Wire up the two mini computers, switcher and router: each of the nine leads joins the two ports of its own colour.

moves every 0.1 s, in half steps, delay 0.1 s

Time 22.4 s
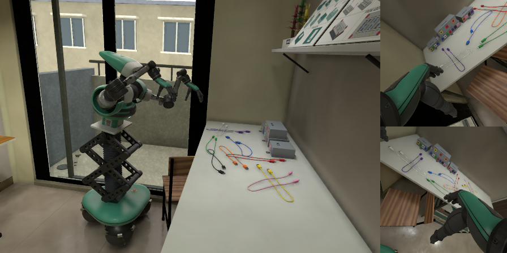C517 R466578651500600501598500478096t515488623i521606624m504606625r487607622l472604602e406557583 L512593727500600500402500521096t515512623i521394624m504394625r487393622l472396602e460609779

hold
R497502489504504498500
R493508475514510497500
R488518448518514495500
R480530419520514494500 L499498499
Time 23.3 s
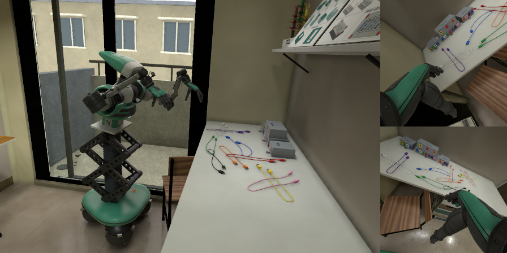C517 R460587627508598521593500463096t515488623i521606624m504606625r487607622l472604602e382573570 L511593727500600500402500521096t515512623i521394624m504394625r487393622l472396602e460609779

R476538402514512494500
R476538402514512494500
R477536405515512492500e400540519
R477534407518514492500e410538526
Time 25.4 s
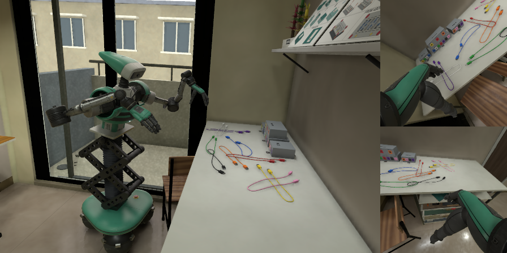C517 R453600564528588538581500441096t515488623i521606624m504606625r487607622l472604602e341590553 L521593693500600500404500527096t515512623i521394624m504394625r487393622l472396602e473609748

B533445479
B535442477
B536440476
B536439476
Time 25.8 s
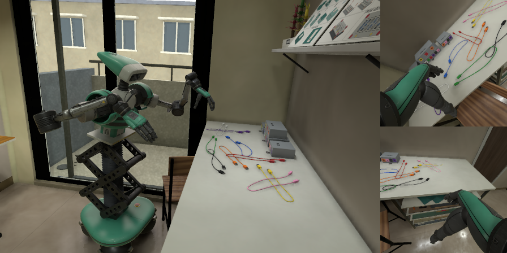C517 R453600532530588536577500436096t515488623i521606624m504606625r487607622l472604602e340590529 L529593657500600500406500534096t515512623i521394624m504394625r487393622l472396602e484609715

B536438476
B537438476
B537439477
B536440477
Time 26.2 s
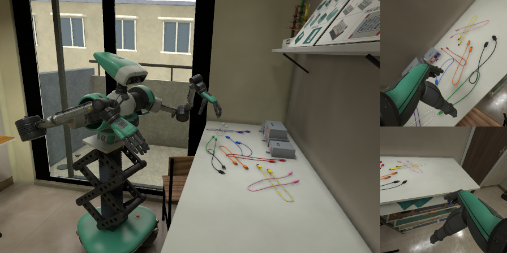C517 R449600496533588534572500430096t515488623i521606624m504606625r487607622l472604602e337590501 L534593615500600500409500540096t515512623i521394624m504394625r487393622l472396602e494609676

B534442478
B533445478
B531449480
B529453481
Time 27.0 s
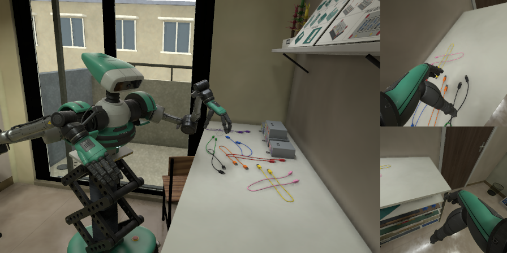C517 R439601441536588530563500423096t515488623i521606624m504606625r487607622l472604602e328590457 L537594549500600501414500551096t515512623i521394624m504394625r487393622l472396602e505609612

B513479492
B509484494
B506491496
hold
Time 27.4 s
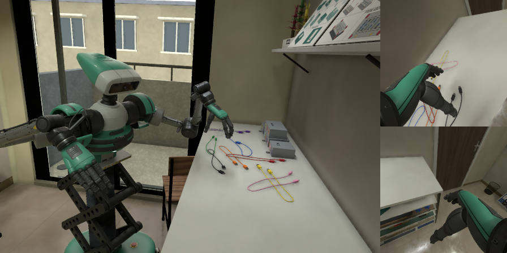C517 R435601425537588529561500421096t515488623i521606624m504606625r487607622l472604602e325590447 L537594530500600501415500553096t515512623i521394624m504394625r487393622l472396602e506609597

B505502500
B512506501
B520509500
B526512500
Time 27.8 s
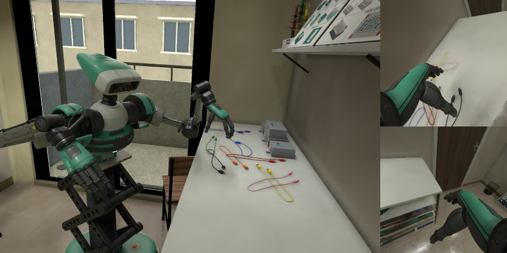C517 R437600425538588528561500420096t515488623i521606624m504606625r487607622l472604602e327590446 L538593530501600500416501553096t515512623i521394624m504394625r487393622l472396602e508609596

B532514500
B536516500
B538517500
B538518500
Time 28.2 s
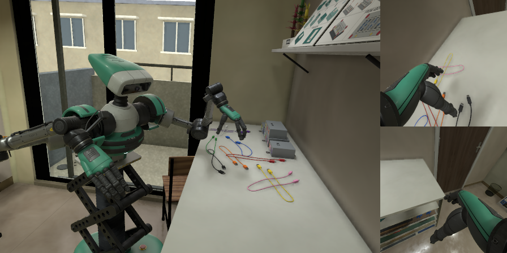C517 R452601422538588529561500420096t515488623i521606624m504606625r487607622l472604602e341590444 L553593527500600500416500553096t515512623i521394624m504394625r487393622l472396602e523609594

B537517500
B535516500
B531514500
B525511500
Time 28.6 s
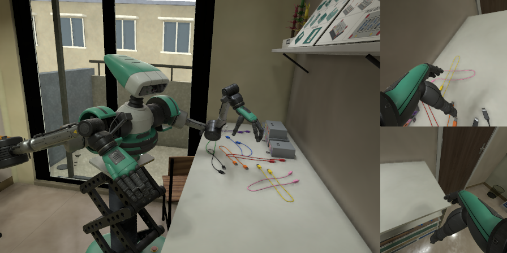C517 R470601420537588529561500420096t515488623i521606624m504606625r487607622l472604602e359590441 L571594525500600500416500553096t515512623i521394624m504394625r487393622l472396602e540609591

B519508500
R494498500 B512505500
hold
hold
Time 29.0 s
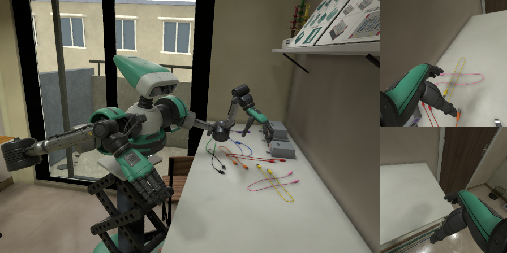C517 R479601418537588529561500420096t515488623i521606624m504606625r487607622l472604602e368590440 L581594523500600500416500554096t515512623i521394624m504394625r487393622l472396602e550609590

hold
hold
hold
hold
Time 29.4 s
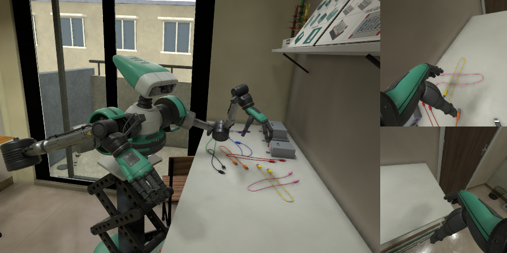C517 R478600418538588529561500420096t515488623i521606624m504606625r487607622l472604602e368590440 L580593523501600500416500554096t515512623i521394624m504394625r487393622l472396602e550609590

hold
hold
hold
Le504476528
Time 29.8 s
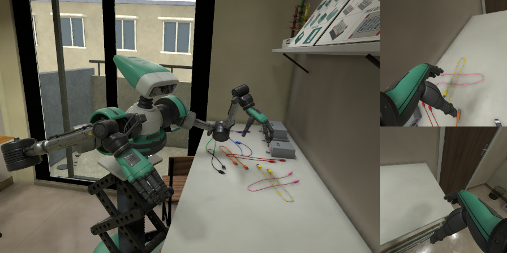C517 R479601418538588529561500420096t515488623i521606624m504606625r487607622l472604602e369590440 L580593523500600500416500554096t515512623i521394624m504394625r487393622l472396602e550609590

Le506454555
Le504444561
Le501444555
L499498499e498442550
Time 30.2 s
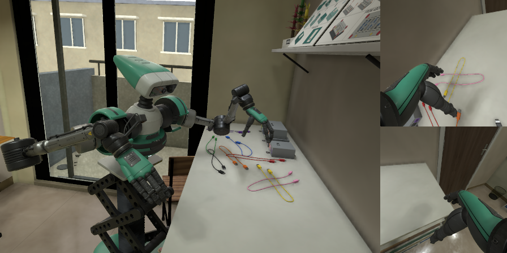C517 R479601418538588529561500420096t515488623i521606624m504606625r487607622l472604602e368590440 L581594523500600501416500554096t515512623i521394624m504394625r487393622l472396602e551601598

Le495444544
L500498500e492446541
Le490446534
Le490452529
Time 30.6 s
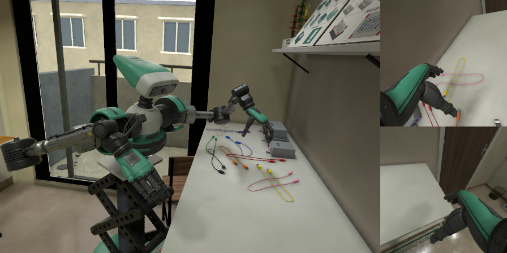C517 R479601418538588529561500420096t515488623i521606624m504606625r487607622l472604602e368590440 L580594523500600500416500554096t515512623i521394624m504394625r487393622l472396602e550589608

Le488452525
Le488458522
Le487456520
Le488458516
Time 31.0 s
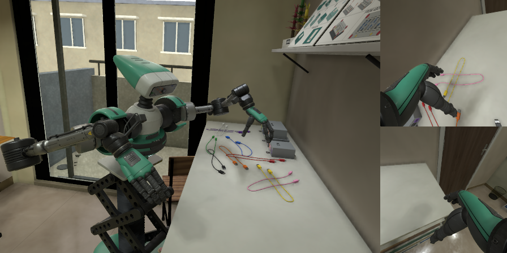C517 R479600418538588529561500420096t515488623i521606624m504606625r487607622l472604602e368590440 L580593523500600500415500553096t515512623i521394624m504394625r487393622l472396602e548579613

Re501500501 L500498500501500499500e485458513
Le486462512
hold
hold
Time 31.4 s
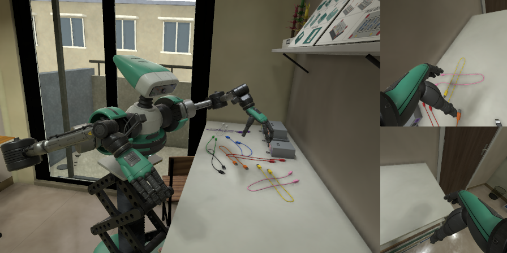C517 R479600418538588529561500420096t515488623i521606624m504606625r487607622l472604602e368590440 L581593523500600501415500553096t515512623i521394624m504394625r487393622l472396602e545570616

L500502503
hold
L500498500
hold
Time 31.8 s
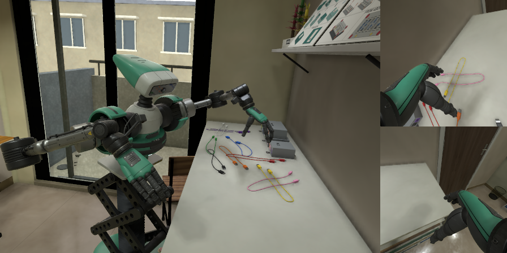C517 R479601418537588529561500420096t515488623i521606624m504606625r487607622l472604602e368590440 L581594523500600501415500553096t515512623i521394624m504394625r487393622l472396602e544569617

Li498500500m500512501r500507501l500501501
Li496500500m500543488r500533498l502518507
Li495500500m501558464r502561474l505549500
Lm502541455r502553453l507561474
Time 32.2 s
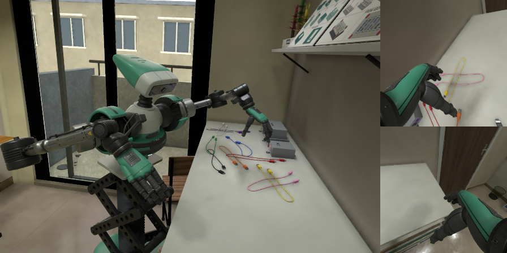C517 R479601418538588529561500420096t515488623i521606624m504606625r487607622l472604602e368590440 L581593523500600501416500554086t515512623i518395624m504427619r487419621l473409608e544569616

Li498500500m502517467r504527453l505541452
Lm501504487l503514463
Lm500502493r500501492l500500482
Lr500500498l500499496
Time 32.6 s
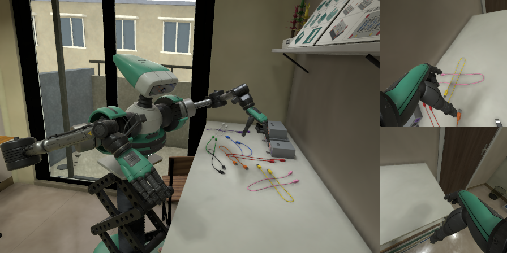C517 R479601418538588529561500420096t515488623i521606624m504606625r487607622l472604602e368590440 L580593523500600501416500554072t515512623i515395624m506456578r490460570l479462564e544569616

L500502506497496500500t500495501i500505501m500500497r500499496l500499497
L502506521493488505500t500490502i500510502
L502514545489482506500t500488501i500512501r500500498
L503522573489480506500t500489499i500513494
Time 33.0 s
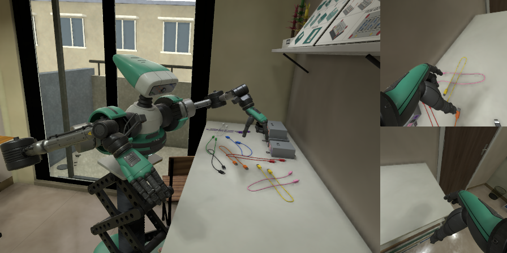C517 R479601418538588529561500420096t515488623i521606624m504606625r487607622l472604602e368590440 L581594526499600497413500549060t515505625i515403625m506457574r490459566l478461560e544570618

L505530592489482506500t500490494i500511490
L505532597490484505500t500489488i501511484
L504534596492486503500t501489484i501511488
L504534593492486503500t501490488i501511493
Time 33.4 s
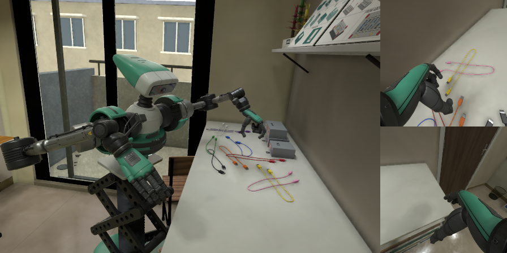C517 R479601418538588529561500420096t515488623i521606624m504606625r487607622l472604602e368590440 L582601545496599489407500536036t516489616i516420611m506457574r490460566l478461560e534578634

L504536593492486503500t501488493i501510498e426542559
L504538593492486503500t500490498i501511500e427544552
Re501508496 L504542593493488505500t501490499i501505500e425544543
L505540592492488503500i501505500e421534536
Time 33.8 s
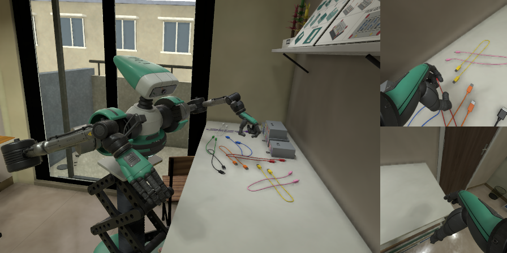C517 R479601418538588529561500420096t515488623i521606624m504606625r487607622l472604602e369591440 L582609565495598482404500526015t517476607i517434608m506457574r490460566l478461560e518587647

L503544590493486502500t500495500e419532529
L502550589493484502500t499504500i500503499e424528523
L502556583490484502500t500498498i501508497m500500498r500500498l501500498e424526517
L503562576489482503500t501499500i499500500m500499500r500500499l501500500e428526513
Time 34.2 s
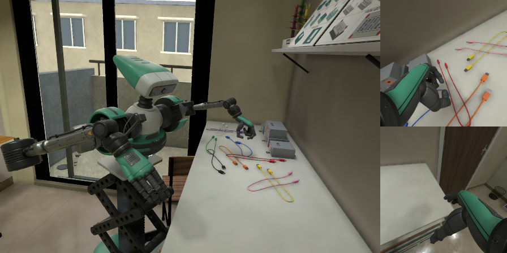C517 R479600418538588529561500420096t515488623i521606624m504606625r487607622l472604602e369590440 L583619584496597475401500516010t517472606i518438607m506457574r490460566l478461560e501594654

L504562558489482500500t501497500i500498501m500500501r500500501e442520506
L501558534489484500500t500499501r500500501l500500501e459514503
L499542513492486500500
L500520503
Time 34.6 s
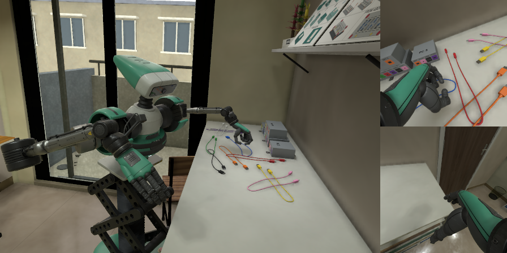C517 R479601418538588529561500420096t515488623i521606624m504606625r487607622l472604602e369590440 L583632594499594466400500504007t518469606i518437608m506457574r490460566l479461560e488598656

hold
hold
hold
L500518494
L498538487
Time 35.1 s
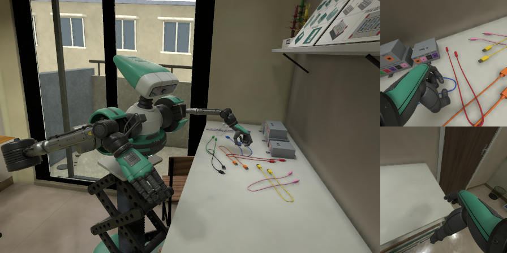C517 R479601418538588529561500420096t515488623i521606624m504606625r487607622l472604602e369591440 L584634594500594465400500502007t518469607i518437608m506457575r490460566l479461560e487599656

L499544486
L501536487
L501528490e508502497
L500522492e504506498
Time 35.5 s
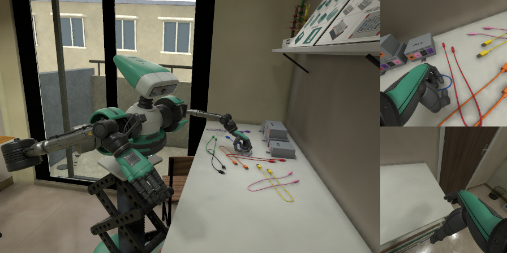C517 R479601418538588529561500420096t515488623i521606624m504606625r487607622l472604602e369591440 L583643591499594466400500502007t518469607i518437608m506457575r490460566l479461560e488598656

L500516494
L498512496
hold
hold
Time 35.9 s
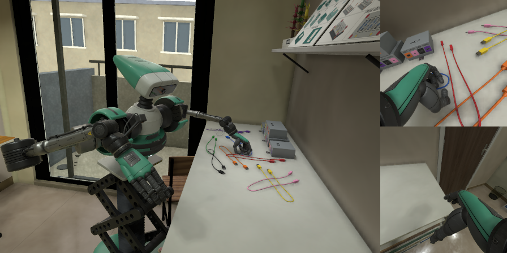C517 R479601418538588529561500420096t515488623i521606624m504606625r487607622l472604602e369591440 L583645590500594465400500502006t517468606i518437608m506457575r490460566l479461560e489598656

hold
L500502500t500496501i500505500
L500500500
Li500505500
Lt500498500i501505500
Lt500498500i501505500
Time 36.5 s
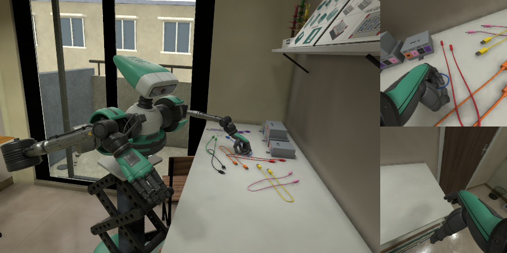C517 R479601418538588529561500420096t515488623i521606624m504606625r487607622l472604602e369591440 L583645590500594465400500502001t518465606i518442608m506457574r490460566l479461560e489598656

Lt500498500i501505500
Lt500498500i500504500
L500496503t500497500i500504499
L503476514t500496500i501505499
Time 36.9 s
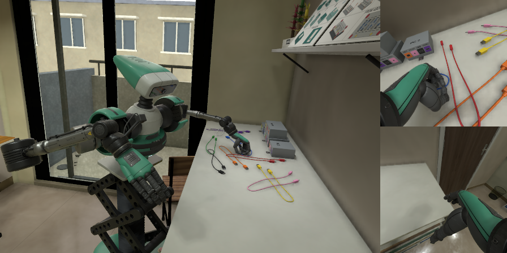C517 R479601418538588529561500420096t515488623i521606624m504606625r487607622l472604602e369591440 L583645590499594465400500502000t518463606i519448608m506457574r490460566l479461560e489598656

L507450531t500496500i501504499
L509428546500502500500t500495500e489504500
L509422549t500495499e496506499
L505448532500502500500t500496499i499500499
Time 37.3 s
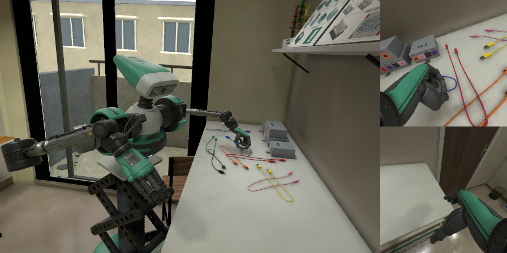C517 R479601418538588529561500420096t515488623i521606624m504606625r487607622l472604602e369590440 L585636596499594466400500502000t517461607i520450609m506457574r490460566l479461560e487598656

Lt501498498i500501498
L500498500t501496497i501504497m500500498r500500499l500500499
Lt501497498i501503498m500500497r500500497l500500498
L500500497r500500498l501500498
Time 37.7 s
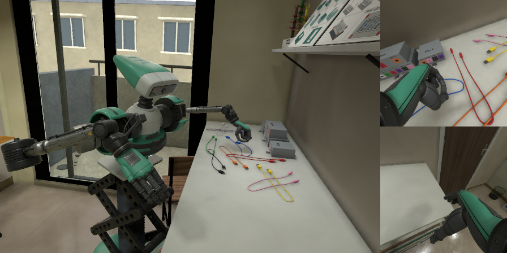C517 R479601418538588529561500420096t515488623i521606624m504606625r487607622l472604602e369590440 L585630600499594466400500503000t518459607i520448608m506457574r490460566l479461559e487599656

L498506493t500500499i500500499
L495512485t500506500i499493500m500500501r500500501l500500501
L494514480t500509500i499489500m500500503r500500502
L494516480500498500500t500508500i498490500l500500502
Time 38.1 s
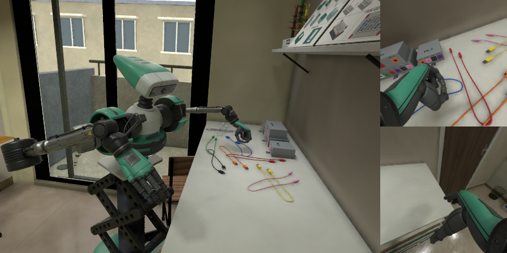C517 R479601418538588529561500420096t515488623i521606624m504606625r487607622l472604602e369590440 L585631599499594466400500503000t517461606i520446608m506457572r490460564l479461558e487598656

L495516482i499495500
L495514482
L497508489
hold
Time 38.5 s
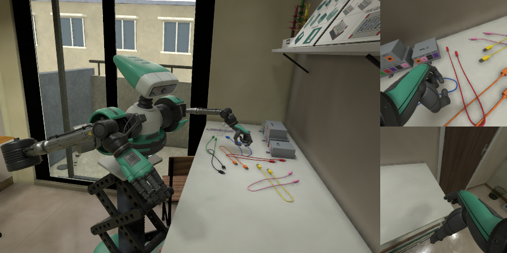C517 R479601418538588529561500420096t515488623i521606624m504606625r487607622l472604602e369590440 L584634595499594466400500502007t517469606i518437608m506457575r490460566l479461560e487598656

hold
hold
L500520494
L498538487500498500500e503504497
L498542485
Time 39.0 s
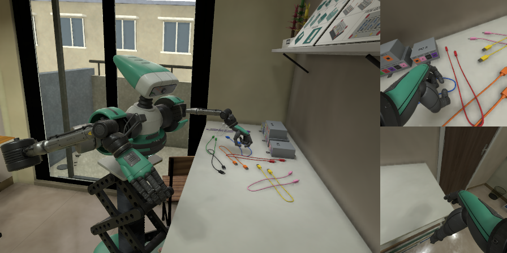C517 R479601418538588529561500420096t515488623i521606624m504606625r487607622l472604602e369590440 L583636594499594466400500502007t517469606i518437608m506457575r490460566l479461560e487597656

L500536489
L500532492
L500524492
L500516494
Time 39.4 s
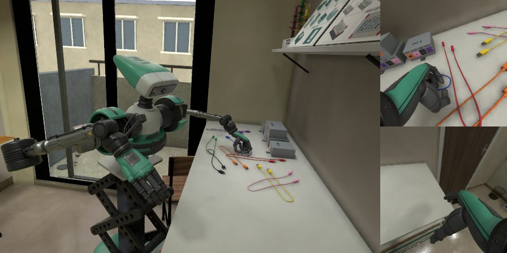C517 R479601418538588529561500420096t515488623i521606624m504606625r487607622l472604602e369590440 L583644591500594466400500501007t517469606i518437608m506457575r490460566l479461560e489598656

L498510496
hold
L500510497501500501500
Li499501500
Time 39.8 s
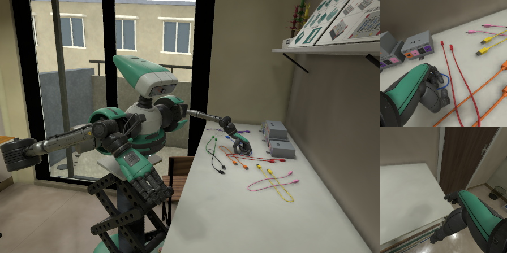C517 R479601418538588529561500420096t515488623i521606624m504606625r487607622l472604602e369590440 L583645590500594466400501501007t517468605i518437608m506457575r490460566l479461560e489597656

Lt500501502
Lt500498502i500502501
L499504499t500496501i500504500
L500500500i500505500
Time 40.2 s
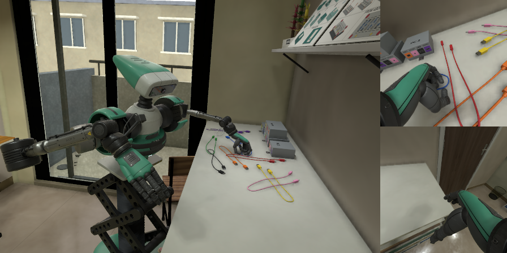C517 R479601418538588529561500420096t515488623i521606624m504606625r487607622l472604602e369590440 L583645590500594466400501501006t517468606i518438607m506457575r490460566l479461560e489597656

Li500505500
L500500500t500498500i501505500
Li501505500
L500500500t500498500i501505500
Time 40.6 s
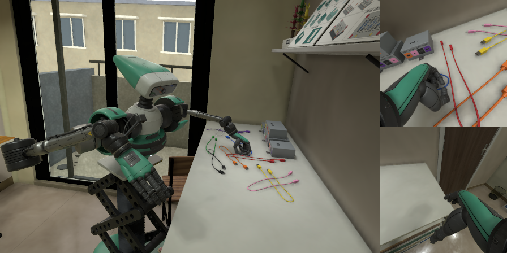C517 R479601418538588529561500420096t515488623i521606624m504606625r487607622l472604602e369590440 L583645590500594466400500501000t518464606i519443608m506457575r490460566l479461560e489597656

Lt500498500i500504500
L500496503t500497500
L503474517t500496500i500503499e492506500
L507448531t500496500i501504498e490510499
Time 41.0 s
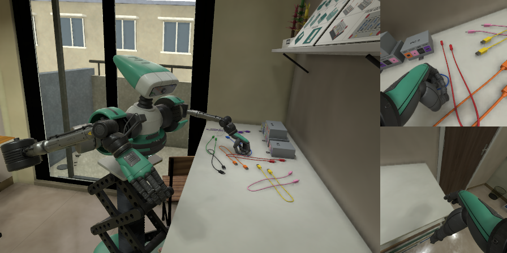C517 R479601418538588529561500420096t515488623i521606624m504606625r487607622l472604602e369590440 L583645590500594466400500501000t518462606i519448608m506457574r490460566l479461560e489597656

L509428544500502500500t500496500
L508422548t500495500i501504499
L505448532t500499499i500500499
Lt500497498i500503498m500500499l500500499
